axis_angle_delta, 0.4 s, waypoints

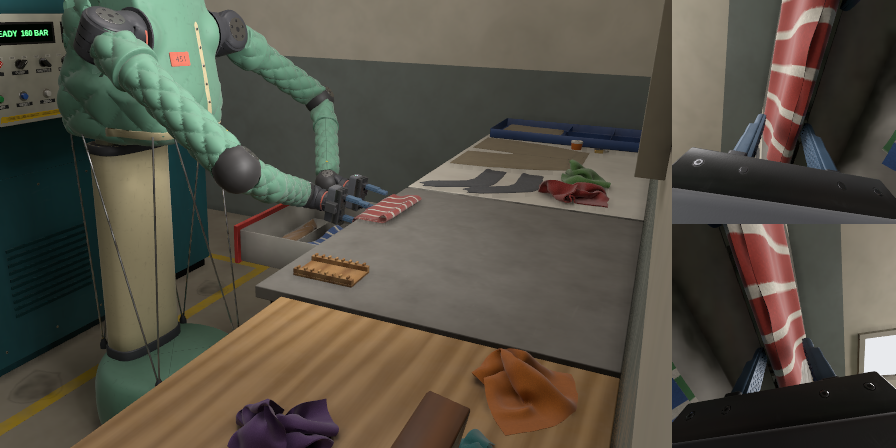R 643 205 797, 99 7 -15, 15 1 99, 50. L 632 352 798, 99 0 -15, -15 0 -99, 49. Base. Camera 1506 -1450 1393, -48 82 -32, 86 51 2

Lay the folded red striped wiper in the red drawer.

right position: -1.4 0.0 2.3
left position: -1.4 0.0 2.4
base: 0.0 0.0 0.0
